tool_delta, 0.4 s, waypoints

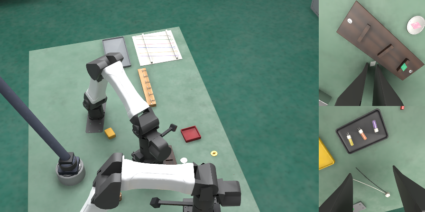R 22 1146 639, -3 100 -1, 0 1 100, 75. L -61 1249 965, -1 100 -2, 65 0 -76, 15. Camera 1262, -3 70 71, 100 5 0

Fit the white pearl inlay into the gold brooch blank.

R500500500 L500499500500500500485
